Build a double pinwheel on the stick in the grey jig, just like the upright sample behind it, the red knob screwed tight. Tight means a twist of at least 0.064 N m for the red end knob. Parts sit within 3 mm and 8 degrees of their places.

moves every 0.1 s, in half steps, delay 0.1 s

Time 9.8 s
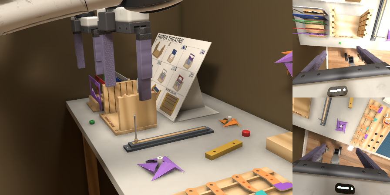C517 R484544410500600500558500419128e498488338 L447553508500600500558500419128e373495515

hold
B505500500
B517500500
B532500500
B545500499
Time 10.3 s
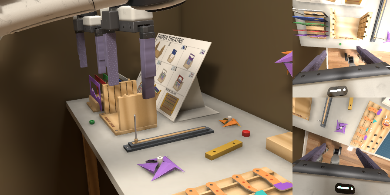C517 R489544414500600500558500419128e504488342 L452552512500600500558500419128e378495520

B553500499
B553500499
B547500500
B537500500
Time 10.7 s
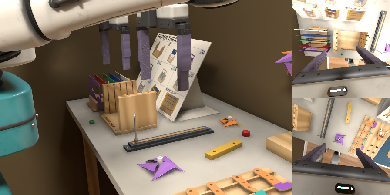C517 R507544426500600500558500418128e518488352 L470553524500600500558500419128e393495530

B522500500
B507500502
B498500511
B497500525
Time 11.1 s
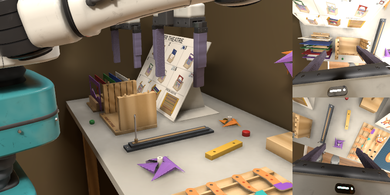C517 R513544432500600500558500419128e528488358 L476553529499600500559500419128e402495536

R499500503 B499500539
L500502504 B501500551
R499500503 L497500502 B501500561
B501500568
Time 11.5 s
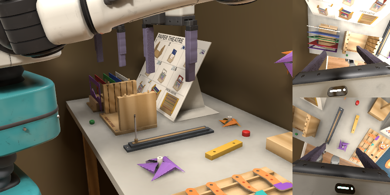C517 R507544448500600500570500429128e533488378 L454553538500600500571500429128e380495533

B500500571
B500500571
R500500500 L500500500 B500500568
B500500562
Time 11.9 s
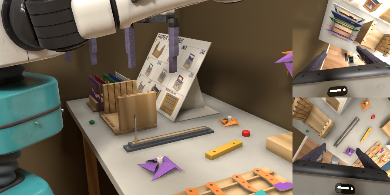C517 R495544469500600500584500446128e536488407 L424553546500600500584500446128e353495525

B500500553
L502500499 B500500541
R502500499 B500500528
B500500514
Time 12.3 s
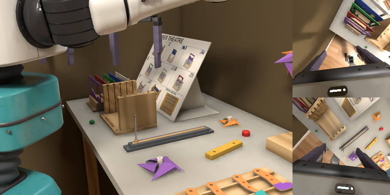C517 R486544480500600500590500457128e534488421 L406553547500600500590500457128e339495518

R503500498 L504500500
hold
hold
hold
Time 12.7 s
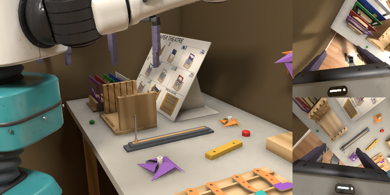C517 R486544480500600500591500458128e534488424 L405553547500600500591500458128e337495517

R502510487500500500460
R508524470498500501460
R515540450497500502460
R521552432495500503460
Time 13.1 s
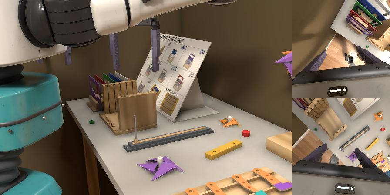C517 R487549474499600499591500458096e537491419 L405553547500600500591500458128e337495517

R525556423492500502460
R528556421492500502460
R528558421493500504460
R528558421493498504460
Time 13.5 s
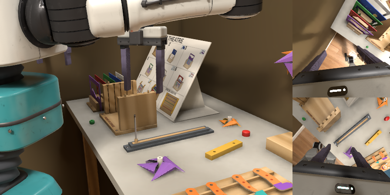C517 R493560459497600495591500458084e541496407 L405553547500600500591500458128e337495517

R528558420492498502461
R526558421492500502500
R525558423492500502500
R523560424494500501500
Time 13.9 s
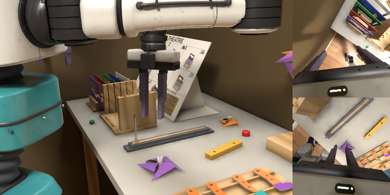C517 R498573441495599489591500459034e543502388 L405553547500600500591500458128e337495517

R516558435
R509552448
R504542470
R501530490
